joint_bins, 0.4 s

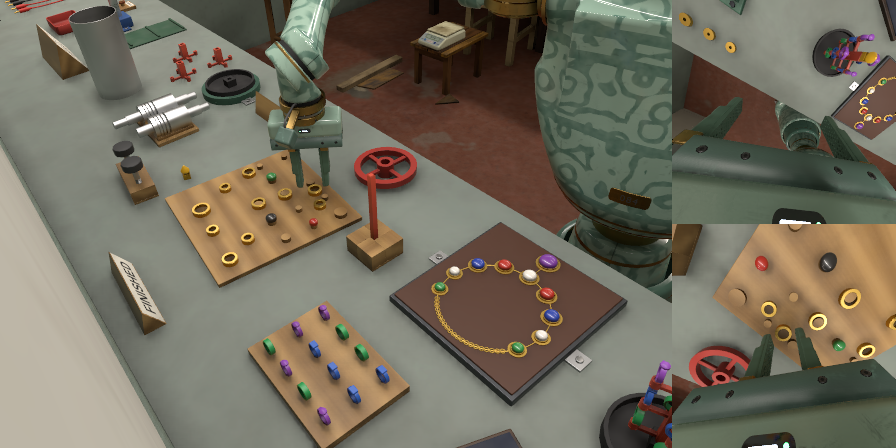R joints 97 89 -96 117 116 -98 24, 384 -447 899, 1 0 -100, 55 -83 1, 32. L joints 121 51 -90 108 153 -127 104, 457 242 1087, 0 0 -100, 0 -100 0, 110. Torso joints 275. Base. Camera 944 49 1450, -58 -47 -66, -57 82 -8

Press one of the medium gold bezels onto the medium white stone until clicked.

123 127 125 127 120 138 124 73 128 128 128 128 128 128 128 255 128 128 128 128
